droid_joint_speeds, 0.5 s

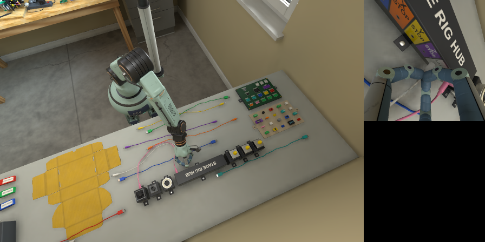R joints -22 34 115 63 -21 20, 543 151 34, 60 -7 -80, 31 -90 30, 0, tips 0 -9 133, 3 3 130, -7 8 134. Torso joints 282. Base. Camera 742 89 1019, -42 13 -90, 38 93 -4

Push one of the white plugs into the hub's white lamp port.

[0.00, 0.00, 0.00, 0.01, 0.00, -0.01, 0.91, 0.000, -0.044, 0.028, 0.051, 0.030, 0.039, -0.053, 0.032, 0.045, 0.000, -0.001, 0.000, 0.000]
